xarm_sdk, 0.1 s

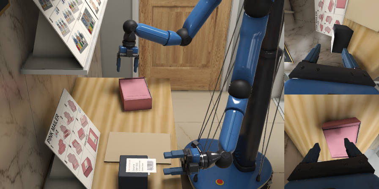R 605 -69 139, 12 21 -97, -99 -2 -13, 80. L 531 600 79, 100 -4 -1, -1 5 -100, 70. Base. Camera 795 1629 1061, -13 -83 -53, -99 15 1
right.set_servo_cartesian([605.2, -69.3, 138.6, -172.7, 11.9, -87.4])
right.set_gripper_position(719)
left.set_servo_cartesian([530.6, 600.0, 79.3, -90.6, 2.6, -92.1])
left.set_gripper_position(634)
base.move(0.0, 0.0, 0.0)

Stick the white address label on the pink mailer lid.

right.set_servo_cartesian([605.1, -69.4, 138.5, -172.6, 11.9, -87.4])
left.set_servo_cartesian([532.4, 598.2, 75.9, -90.2, -0.2, -89.1])
base.move(0.1, 0.0, 0.0)
